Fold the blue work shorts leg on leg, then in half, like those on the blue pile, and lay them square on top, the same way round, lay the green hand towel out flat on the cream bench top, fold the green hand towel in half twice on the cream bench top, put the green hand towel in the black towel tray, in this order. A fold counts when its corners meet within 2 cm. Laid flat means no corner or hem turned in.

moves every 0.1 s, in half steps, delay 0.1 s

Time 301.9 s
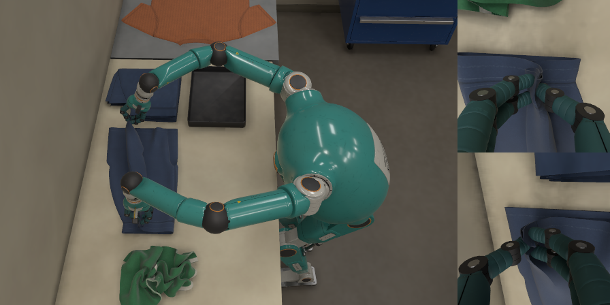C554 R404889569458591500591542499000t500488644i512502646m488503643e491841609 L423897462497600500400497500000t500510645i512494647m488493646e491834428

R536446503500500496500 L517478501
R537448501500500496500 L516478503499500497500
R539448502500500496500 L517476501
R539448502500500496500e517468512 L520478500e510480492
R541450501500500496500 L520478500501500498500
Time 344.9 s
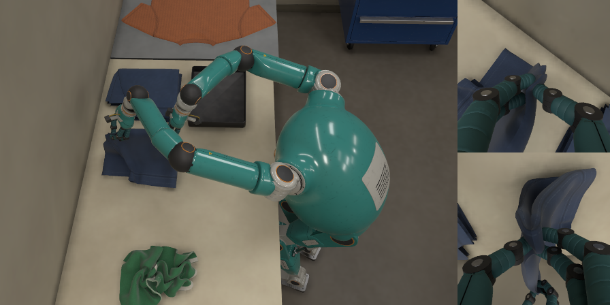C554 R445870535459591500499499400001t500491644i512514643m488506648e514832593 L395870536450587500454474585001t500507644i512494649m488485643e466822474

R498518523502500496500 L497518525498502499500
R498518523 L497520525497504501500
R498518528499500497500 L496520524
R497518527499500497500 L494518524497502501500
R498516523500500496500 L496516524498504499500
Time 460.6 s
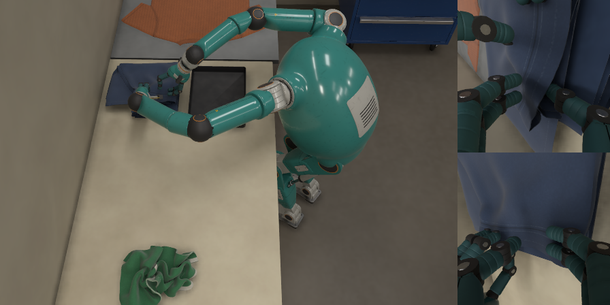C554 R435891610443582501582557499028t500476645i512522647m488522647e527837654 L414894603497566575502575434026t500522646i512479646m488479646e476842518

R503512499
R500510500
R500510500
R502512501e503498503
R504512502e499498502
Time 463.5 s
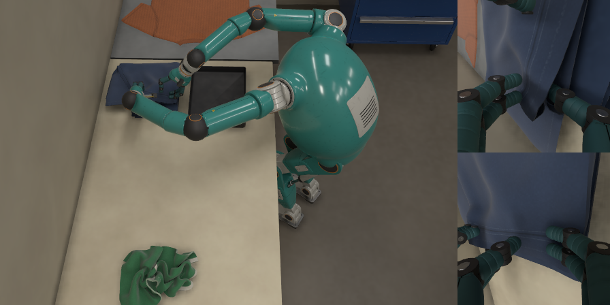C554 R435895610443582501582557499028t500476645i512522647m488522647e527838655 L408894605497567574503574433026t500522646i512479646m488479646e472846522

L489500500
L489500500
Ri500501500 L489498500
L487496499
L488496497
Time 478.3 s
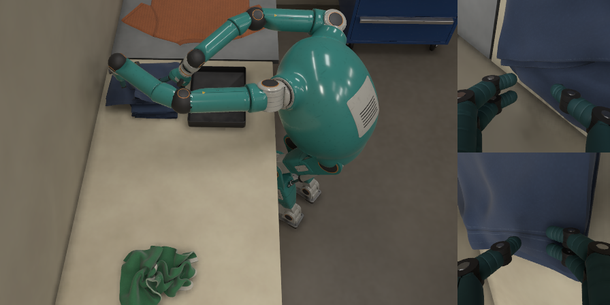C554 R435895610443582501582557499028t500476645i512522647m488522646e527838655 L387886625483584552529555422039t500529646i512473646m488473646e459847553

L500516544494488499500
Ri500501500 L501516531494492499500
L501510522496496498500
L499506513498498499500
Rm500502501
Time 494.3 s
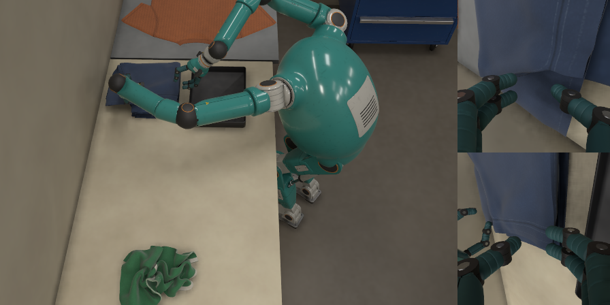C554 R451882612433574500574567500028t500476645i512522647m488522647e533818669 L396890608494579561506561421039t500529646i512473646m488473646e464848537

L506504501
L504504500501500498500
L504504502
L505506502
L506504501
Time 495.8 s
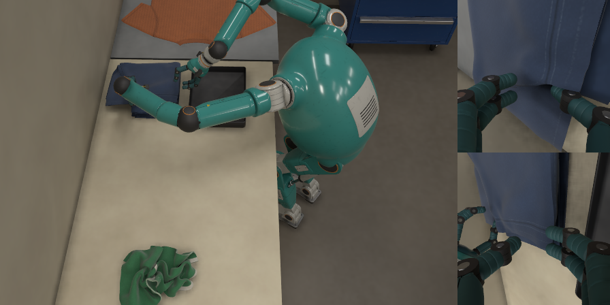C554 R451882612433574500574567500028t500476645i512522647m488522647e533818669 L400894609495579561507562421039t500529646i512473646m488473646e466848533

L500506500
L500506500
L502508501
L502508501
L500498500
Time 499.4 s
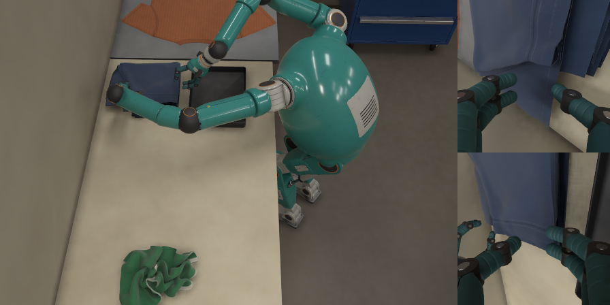C554 R451882612433574500574567500028t500476645i512522647m488522647e533818669 L395891599495576565506566425040t500529645i512473646m488473646e466848532

L499494469508500501500
L500494471506500501500
L500496476506500501500
L499496482
L501498487503500499500
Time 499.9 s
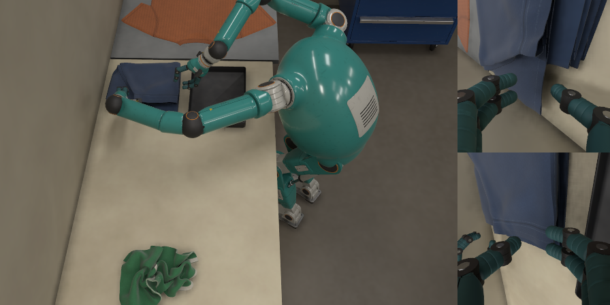C554 R451882612433574500574567500028t500476645i512522647m488522647e533818669 L395889591494570571505571430039t500529645i512473646m488473646e469848527

L501498494
hold
hold
hold
L501496507496500500500t500496500i500505500m500504500
L505492513489500500500
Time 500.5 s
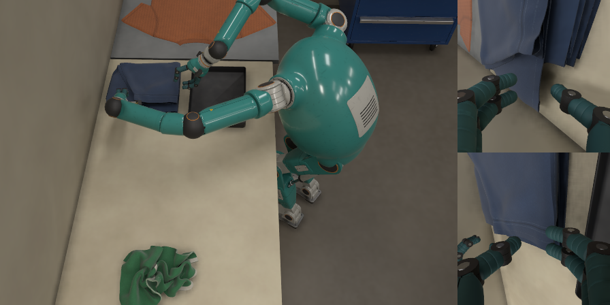C554 R451882612433574500574567500028t500476645i512522647m488522647e533818669 L395889589494569572506572431039t500529645i512473646m488473646e470848526

L509490519483500499500t500496500m500504500
L509488524479500497500t500496500i500504500m500504500
L511486529473500497500t500499500i500501500m500500501
L512486532469500497500t500493498i500506499m500505499
L512490532468500499500t500498500i500502500m500502500
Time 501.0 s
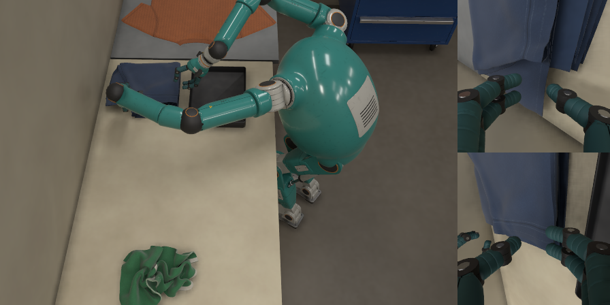C554 R451882612433574500574567500028t500476645i512522647m488522647e533818669 L397886595495581559507559420028t500523645i512478646m488478646e467845530

L512494532468500499500t500492498i500506498m500507498
L512498527466500498500t500501501i500499500m500501500
L513502525466500498500t500494499i500505499m500505499
L513508525468500499500t500503501i500498501m500498501
L511512525469500497500i500498501
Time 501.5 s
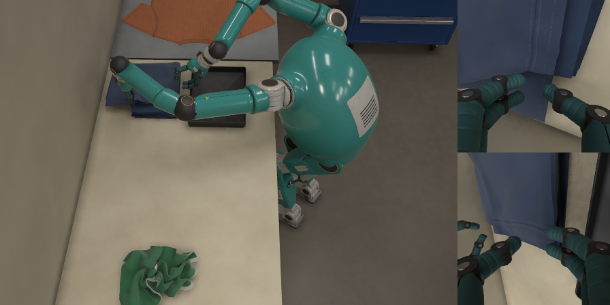C554 R451882612433574500574567500028t500476645i512522647m488522647e533818669 L400885601497594534508534406020t500519644i512482645m488482646e463843543

L511512520472500498500t500504501
L510514516477500498500
L507512510481500498500
L505510509487500499500
L502506505494500499500
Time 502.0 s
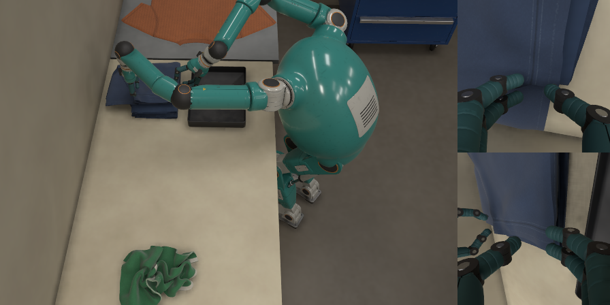C554 R451882612433574500574567500028t500476645i512522647m488522647e533818669 L403888606499600508509508401023t500521645i512481646m488480646e460842555

L500500500497500501500
hold
L500500500
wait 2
L500502500
L500506500
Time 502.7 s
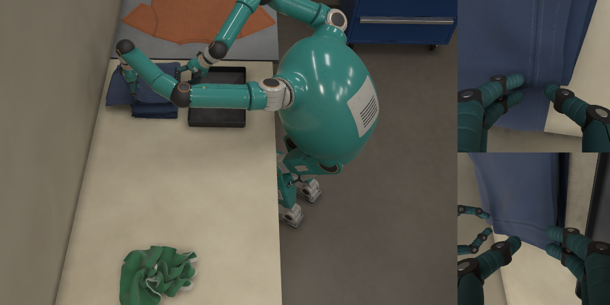C554 R451882612433574500574567500028t500476645i512522647m488522647e533818669 L403889607499600504509504400023t500521645i512480646m488480646e460842557

L500510500
L500512500
L498510499
L498510499
L500510500
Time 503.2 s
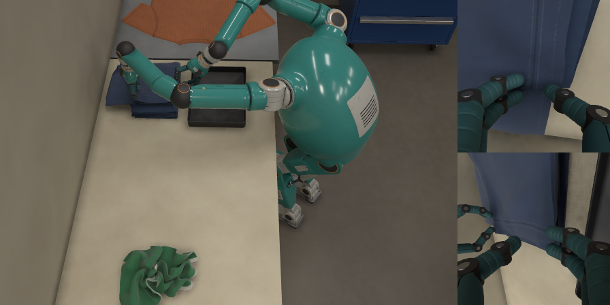C554 R451882612433574500574567500028t500476645i512522647m488522647e533818669 L403892607499600504509504400023t500521645i512480646m488480646e459843556

L500510500
L500510500
L500510500
L498510499
L498510499
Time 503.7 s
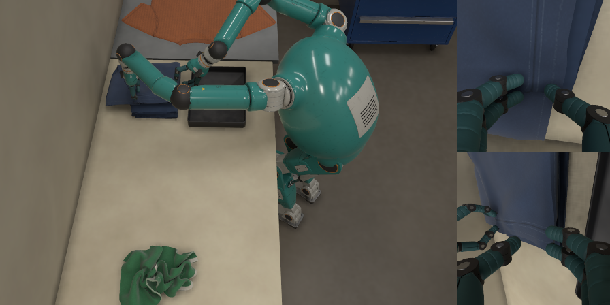C554 R451882612433574500574567500028t500476645i512522647m488522647e533818669 L403894607499600504509504400023t500521645i512480646m488480646e459844556

L499512502499502497500
L499512502
L500510500500500500500
L498510499
L498510499
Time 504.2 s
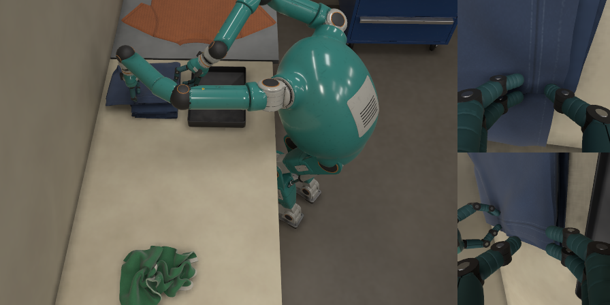C554 R451882612433574500574567500028t500476645i512522647m488522647e533818669 L403897607500600503508503400023t500521645i512480646m488480646e459846557

L500512500
L500510500t500501501
L500498500
hold
hold
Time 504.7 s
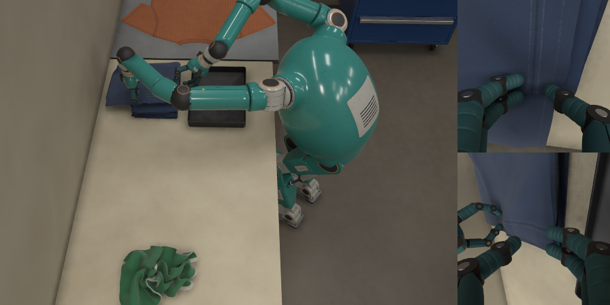C554 R451882612433574500574567500028t500476645i512522647m488522647e533818669 L402898607500600503508503400023t500521645i512480646m488480646e459846557

hold
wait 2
L500504500
L502506501
L502508501i500499500
Li500499501
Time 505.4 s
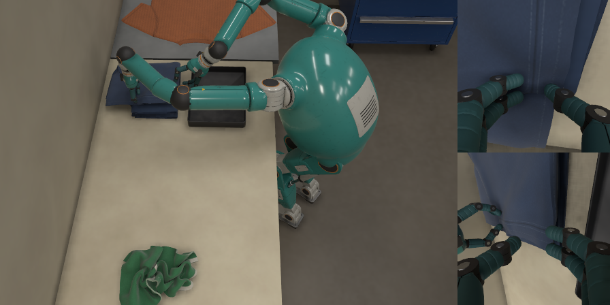C554 R451882612433574500574567500028t500476645i512522647m488522647e533818669 L402898607500600503508503400023t500521646i512480646m488480646e459846557

L499508502t500502500
hold
L502508501t500502501
L500510500
hold
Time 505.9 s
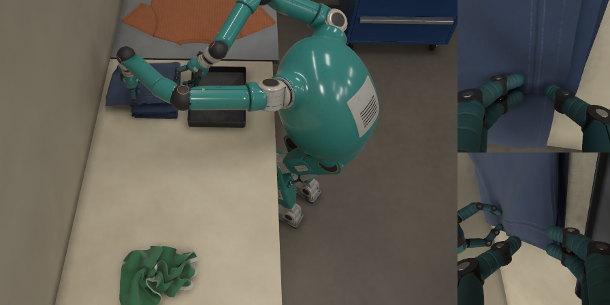C554 R451882612433574500574567500028t500476645i512522647m488522647e533818669 L402898607500600503508503400023t500521645i512480647m488480646e459846557

hold
Li500498500
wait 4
Lt500503501
hold
hold
L500498500
L500490500
L500480500503500499500i500499501
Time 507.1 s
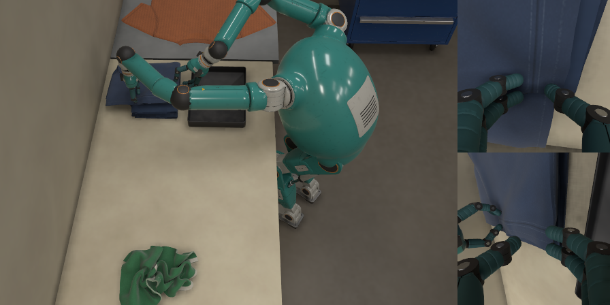C554 R451882612433574500574567500028t500476645i512522647m488522647e533818669 L402898607500600503508503400024t500522646i512480646m488480646e459846557

L500466500504500500500
L499460493511500500500i500501500
L498462486517500501500t500499499
L494466473521500503500t500498499
L491468465521500503500
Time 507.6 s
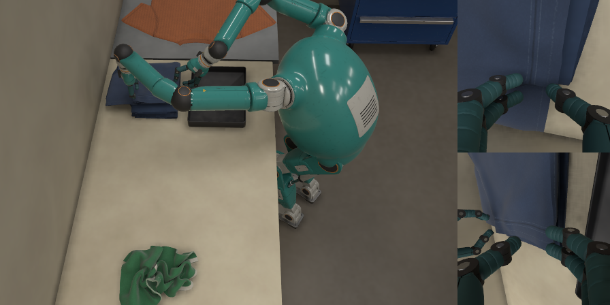C554 R451882612433574500574567500028t500476645i512522647m488522647e533818669 L402890605500599511508511401026t500523646i512479647m488480646e460843553

L491472456520500500500
L490478449520500500500
L489486451517500501500
L490492458513500499500
L492496468511500500500
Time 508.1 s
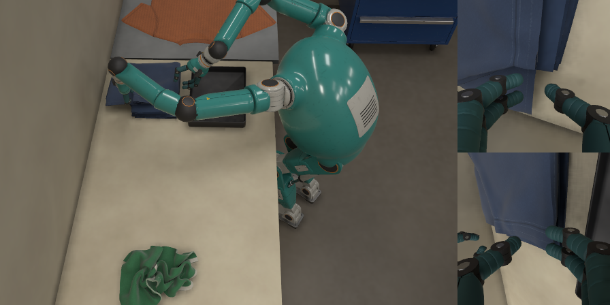C554 R451882612433574500574567500028t500476645i512522647m488522647e533818669 L399882593498595530508530405024t500521645i512480647m488480646e464842540

L495500478506500501500
L499500488
L500500496502500501500
L500500500
hold
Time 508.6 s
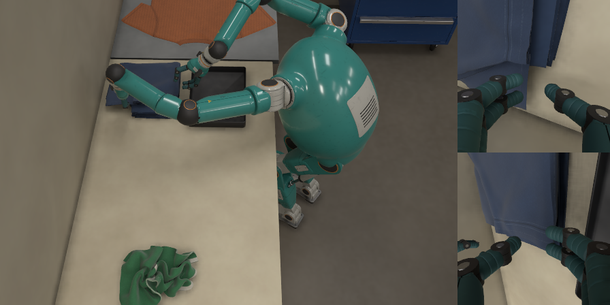C554 R451882612433574500574567500028t500476645i512522647m488522647e533818669 L399882589497594535507535407024t500521645i512480647m488480646e465842536

Rt500496500i500505500m500505500 Lt500504500i500496500m500495500
R503496503t500488500i500513500m500513500 L504496500497504501500t500513500i500487500m500487500
R505490509t500480500i500521500m500521500 L513492501497508503500t500521500i500479500m500479500
R507484514t500474500i500526500m500526500 L520486500498512505500t500526500i500474500m500474500
R510480518501500498500t500479500i500521500m500521500 L526482501496518509500t500522500i500477500m500477500
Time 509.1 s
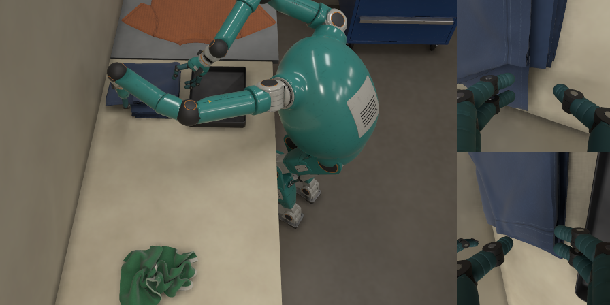C554 R452881614433574500574567500055t500463645i512536647m488536647e534817670 L400881589497594533503533406052t500536646i512466647m488466647e466841535

R512474521 L532478501493522510500
R513472525 L538474504492524512500
R513472530499500497500 L540474505492526512500i500497499
R513472530 L540476505492526512500
R513474530 L540478505493526510500
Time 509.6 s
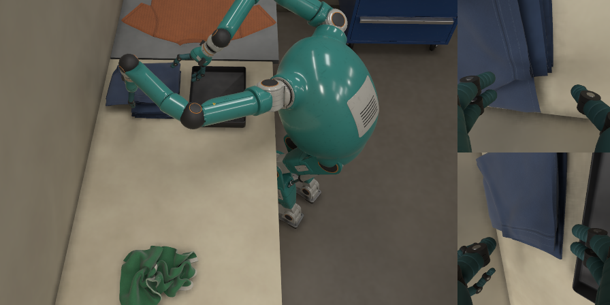C554 R455874620434575500575566500089t500446645i512552647m488552647e537812677 L410874590493596528478526406089t500553646i512447647m488448647e470838529

R510476531501500498500 L540480505493526510500
R510476531 L541482506492526512500
R510476531 L541482506492526512500
R509478533501500498500e510504535 L543484506491526509500
R509480535e510508537 L543486506490526508500
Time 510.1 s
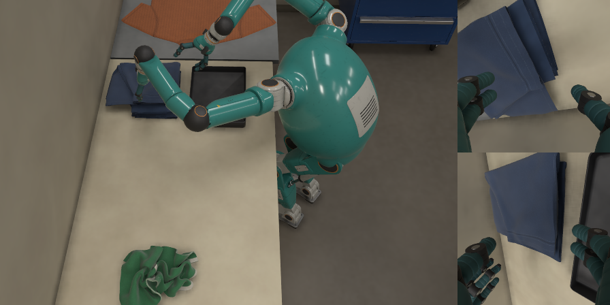C554 R458868628435576500576565500089t500446645i512553647m488552647e542809686 L420870591489597524456516412089t500554646i512447646m488448647e474835524

R508484536499500497500e515500535 L542486510490526508500
R508482536 L542486510488524508500
R508482536498498499500 L543486511488524508500
R507482538 L544488513489526506500
R506482540499498497500 L544490515489526506500
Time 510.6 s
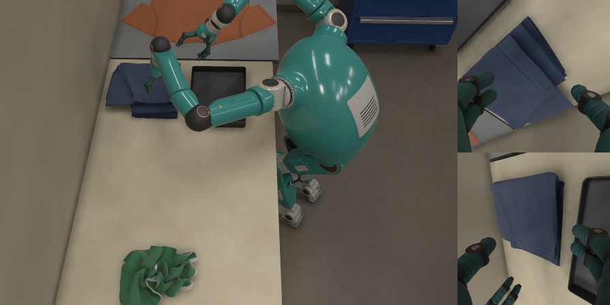C554 R461862639436577499577564500089t500446645i512553647m488552647e546809695 L433865593485598515433501426089t500554646i512447646m488448647e475833522

R506484540 L545490518486526507500
R506484540498500499500 L545488518486526507500
R507484543498498499500 L546490521489526506500
R506486545 L546490521489526506500
R506488545499498497500 L547492523487526505500
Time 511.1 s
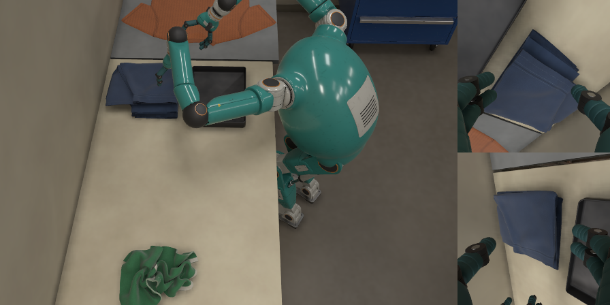C554 R463857651437578497578563501089t500446645i512553647m488552647e552809704 L446863598481598508417488445089t500554646i512447646m488448647e473832526

R504488546e523500526 L547494523486524507500
R504488546e522498523 L547494523488524508500e489492530
R503488541498500499500e521502522 L543496522489522506500
R504492535498498499500 L536498518491520505500
R501496527 L527500514492516503500
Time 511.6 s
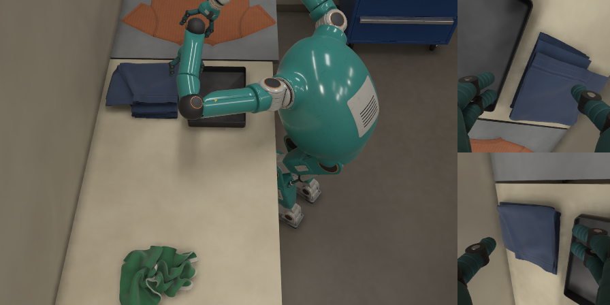C554 R464854663438578495579562501089t500446645i512553647m488552647e558810712 L458861604475597501408477467089t500554646i512447646m488448647e469831534

R501498518 L519500511496510500500
R500498509 L509500504498504499500
hold
hold
hold
R497500501
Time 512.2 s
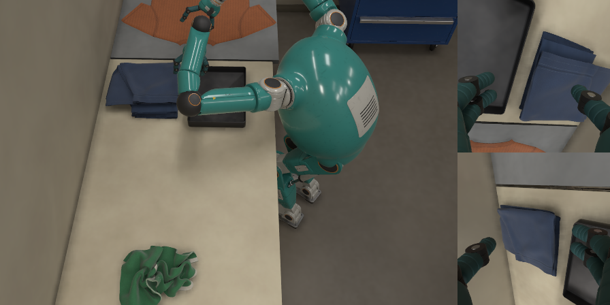C554 R464853666438579495579562501089t500446645i512553647m488552647e559811714 L461861606474597500407475474089t500554646i512447646m488448647e468831537

R494498499499502502500
R486494498495504506500
R475488497491506511500
R466484498488506517500
R458480496484508521500
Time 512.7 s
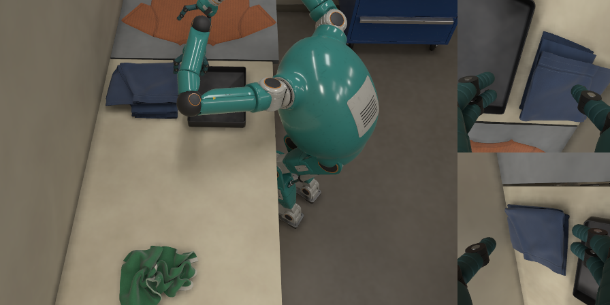C554 R460851666433574493575566496089t500446645i512553647m488552647e559812714 L461861606474597500407475474089t500554646i512447646m488448647e468831537

R450474495480510524500
R444468492476510529500
R442462491473508531500
R442458491467506533500e488518501
R444452488465502534500e488520501
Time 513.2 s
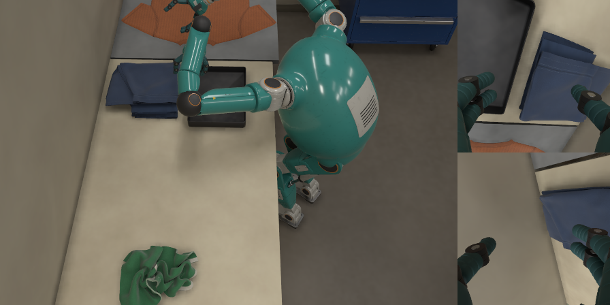C554 R446843664418556486557579476089t500446645i512553647m488552647e556816714 L461861606474597500407475474089t500554646i512447646m488448647e468831537

R448450483462498535500e486526502
R454448479460494535500e484528502
R464446477463486534500e485534504
R477448479465480533500e489532506
R489450480472476529500e490532507
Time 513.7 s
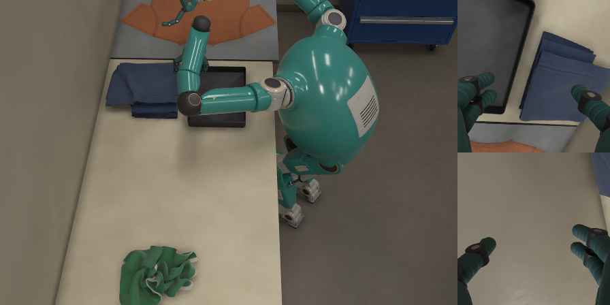C554 R433828659407519469533580449089t500446645i512553647m488552647e552823714 L461861606474597500407475474089t500554646i512447646m488448647e468831537

R505452480483472528500e494528508
R516458485493472525500
R525466487504472521500e506512511
R531476490511472518500
R537492490519470515500e509506513
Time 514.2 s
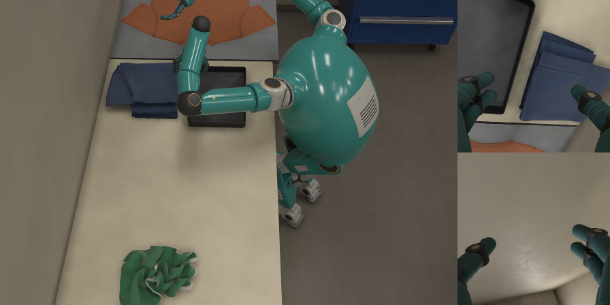C554 R436815653418492443528581448089t500446645i512553647m488552647e551828717 L461861606474597500407475474089t500554646i512447646m488448647e468831537

R537508497525472509500e511508514
R536526503528474502500e508502510
R533542509531478494500e510504511 L500500500
R531550518535482491500e512504512
R527562532537488486500e510502511
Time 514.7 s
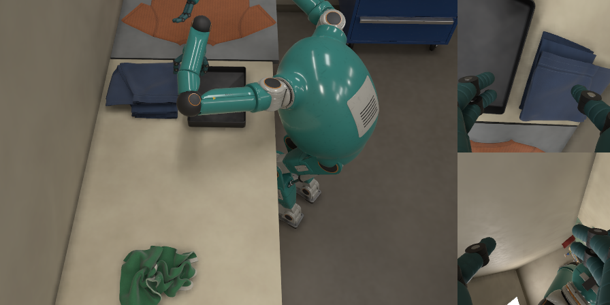C554 R446821653434507425535591478089t500446645i512553647m488552647e554829720 L461861606474597500407475474089t500554646i512447646m488448647e468831537

R523568541538492480500e511502509
R519572555539498478500e509500509
R516572567538504475500e507500508
R517570574538508473500e510498507
R516566582538512473500e508500506
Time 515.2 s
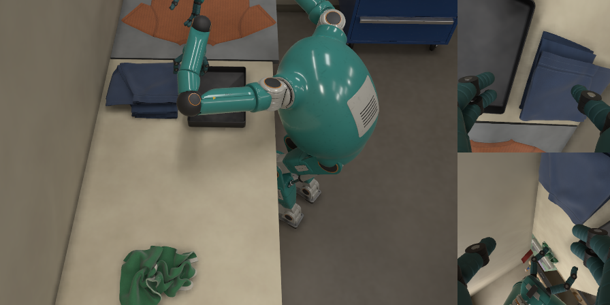C554 R452842668442546433553584511089t500446645i512553647m488552647e557830723 L461861606474597500407475474089t500554646i512447646m488448647e468831537

R516558586536516474500e508500506
R518552587532520477500e507500508
R517544589530522478500e510498507
R516534586527524479500e505500504
R517528580526524481500e505498502
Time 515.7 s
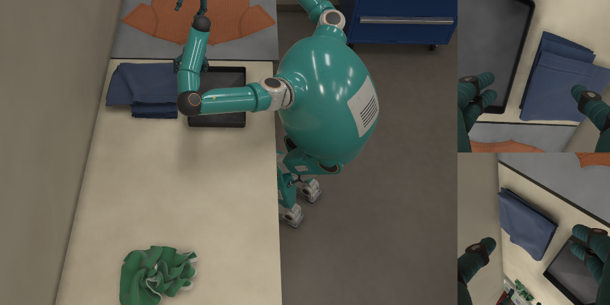C554 R457857693446575461574564522089t500446645i512553647m488552647e560830725 L461861606474597500407475474089t500554646i512447646m488448647e468831537

R518526572523522484500e507496503
R517518565519520487500e503502503
R515510555516516490500e501502503
R512510545513514491500e504502502
R511506534510512493500
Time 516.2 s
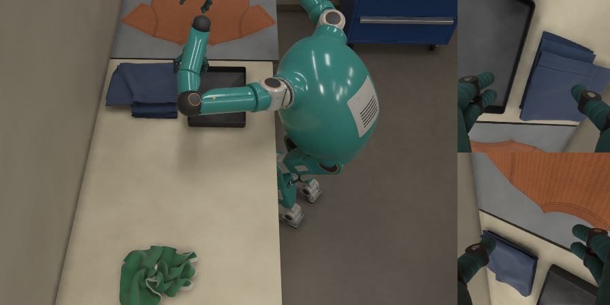C554 R461862711452587486585550517089t500446645i512553647m488552647e561830727 L461861606474597500407475474089t500554646i512447646m488448647e468831537

R507504523506508496500
R504500511505504498500
R501502503
R498500499500500500500
hold
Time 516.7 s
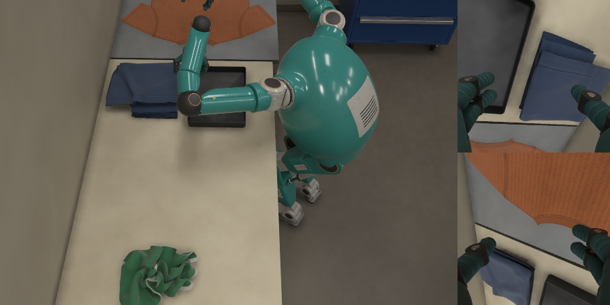C554 R463863716454588492587547515089t500446645i512553647m488552647e562830727 L461861606474597500407475474089t500554646i512447646m488448647e468831537

hold
B499501501
B496504507
R501500498 B491510516
B486516526
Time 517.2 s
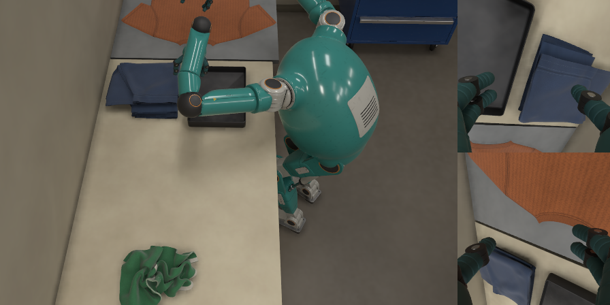C554 R462864714454588492587547515089t500446645i512553647m488552647e561830725 L461861605474597499407475473089t500554646i512447646m488448647e468831535

B481522534
B476526541
B473529547
B471531551
B470533553
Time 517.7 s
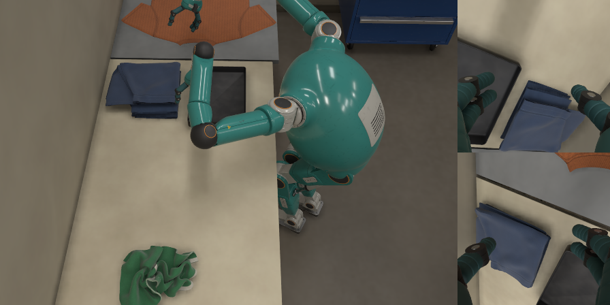C554 R449863673456588484583547529089t500446645i512553647m488552647e547830704 L465861565475597495412475459089t500554646i512447646m488448647e481831502

B469533554
B469532553
B471531551
B474528546
B477525540
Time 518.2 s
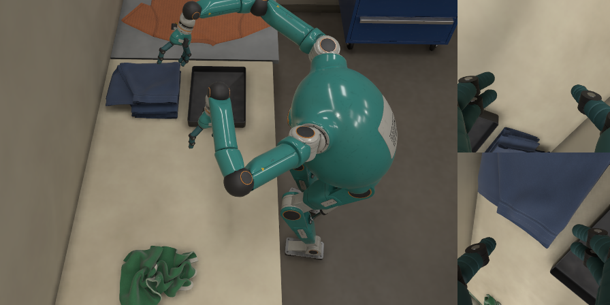C554 R442863618460588476576547545089t500446645i512553647m488552647e532830668 L480861516476597491422475442089t500554646i512447646m488448647e508831457

B481521533
B486515525
B491510516
B496504508
B500503504
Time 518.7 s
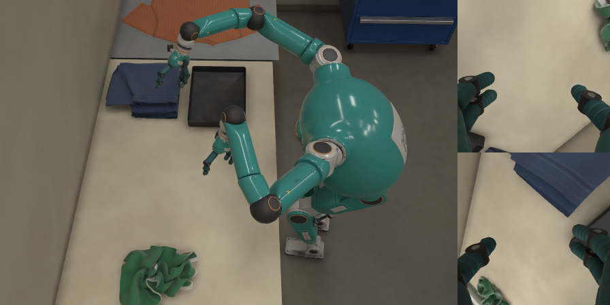C554 R443863591462588472571547553089t500446645i512553647m488552647e527830647 L491861493477597488429475435089t500554646i512447646m488448647e528831435

B501506507
B500512514
B499517521
B498522527
B498526531
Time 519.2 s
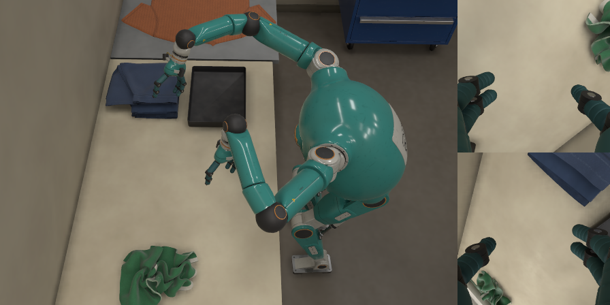C554 R441863580463588470569547555089t500446645i512553647m488552647e522830638 L493861484478597487431475432089t500554646i512447646m488448647e532831427

B498529535
B498531539
B498533542
B498535544
B498536545
